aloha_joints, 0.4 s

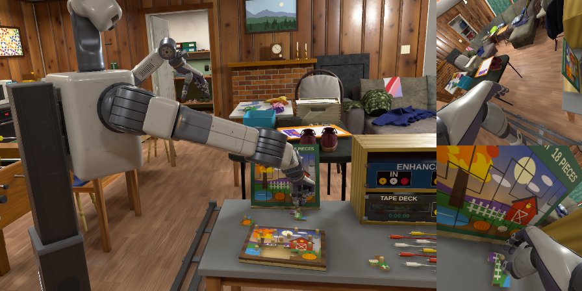R joints 67 24 -95 57 61 -33 30, 706 -141 46, 0 0 -100, 95 32 0, 18, tips 15 31 124, 24 63 125, 6 63 125, -10 40 66, -21 39 60. L joints 76 57 -44 110 66 -98 40, 551 295 447, 0 0 -100, -100 0 0, 96, tips 15 12 123, 21 -106 124, 4 -106 125, -13 -107 122, -28 -104 102. Torso joints 753. Base. Camera -242 -1014 611, 55 80 -25, 82 -57 -6
[1.320, 0.990, -0.764, 1.914, 1.150, -1.714, 0.702, 1.00, 0.015, 0.012, 0.123, 0.021, -0.106, 0.124, 0.004, -0.106, 0.125, -0.013, -0.107, 0.122, -0.028, -0.104, 0.102, 1.176, 0.416, -1.656, 0.990, 1.063, -0.576, 0.516, 0.18, 0.015, 0.031, 0.124, 0.024, 0.063, 0.125, 0.006, 0.063, 0.125, -0.010, 0.040, 0.066, -0.021, 0.039, 0.060, 0.753, 0.000, 0.000, 0.000]

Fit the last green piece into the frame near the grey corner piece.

[1.319, 0.990, -0.764, 1.913, 1.151, -1.714, 0.701, 1.00, 0.015, 0.012, 0.123, 0.021, -0.106, 0.124, 0.004, -0.106, 0.125, -0.013, -0.107, 0.122, -0.028, -0.104, 0.102, 1.168, 0.411, -1.655, 0.978, 1.059, -0.566, 0.514, 0.19, 0.015, 0.030, 0.124, 0.024, 0.063, 0.125, 0.006, 0.062, 0.125, -0.010, 0.040, 0.066, -0.021, 0.039, 0.059, 0.753, 0.000, 0.000, 0.000]
